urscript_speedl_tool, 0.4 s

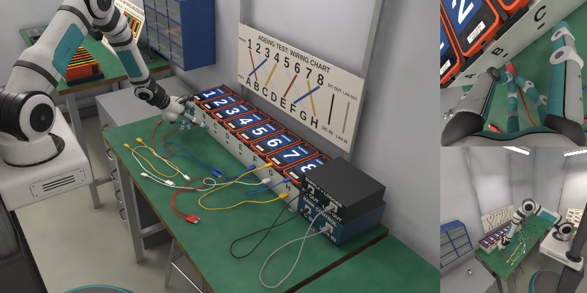R -125 811 1350, 57 76 31, -66 65 -37, 1, tips 0 -7 143, 94 -30 143, 7 6 144, -8 6 144, -89 -29 145. Base. Camera 861, -1 57 82, 100 1 0

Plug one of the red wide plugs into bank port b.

speedl(in_tool([0.014, -0.017, 0.011, 0.00, -0.11, -0.13]), a=5)
rq_move(255)
set_thumb([0.000, 0.000, 0.000])
set_index([0.000, 0.000, 0.000])
set_middle([0.000, 0.000, 0.000])
set_ring([0.000, 0.000, 0.000])
set_little([0.000, 0.000, 0.000])
set_base([0.000, 0.000, 0.000])
